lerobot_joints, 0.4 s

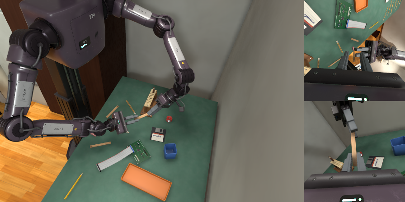R joints 16 48 -82 96 23 18 -120, 394 -20 188, 55 82 -16, 71 -57 -41, 12. L joints 74 20 -104 60 -65 45 -69, 459 27 229, -47 -57 -67, -15 -70 70, 30. Torso joints 945. Base. Camera 730 -586 1077, -27 61 -75, 88 48 7
{"right_j1.pos": 16.3, "right_j2.pos": 47.9, "right_j3.pos": -82.4, "right_j4.pos": 96.0, "right_j5.pos": 23.3, "right_j6.pos": 18.0, "right_j7.pos": -119.5, "right_grip.pos": 11, "left_j1.pos": 74.5, "left_j2.pos": 20.1, "left_j3.pos": -104.1, "left_j4.pos": 59.6, "left_j5.pos": -64.5, "left_j6.pos": 44.5, "left_j7.pos": -69.1, "left_grip.pos": 28, "t1.pos": 945.1, "forward.pos": 0.0, "left.pos": 0.0, "turn_left.pos": 0.0}

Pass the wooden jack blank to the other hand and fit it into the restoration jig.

{"right_j1.pos": 16.3, "right_j2.pos": 47.9, "right_j3.pos": -82.4, "right_j4.pos": 95.9, "right_j5.pos": 23.3, "right_j6.pos": 18.0, "right_j7.pos": -119.5, "right_grip.pos": 0, "left_j1.pos": 73.4, "left_j2.pos": 20.3, "left_j3.pos": -103.5, "left_j4.pos": 60.0, "left_j5.pos": -63.6, "left_j6.pos": 43.8, "left_j7.pos": -68.6, "left_grip.pos": 28, "t1.pos": 945.1, "forward.pos": 0.0, "left.pos": 0.0, "turn_left.pos": 0.0}
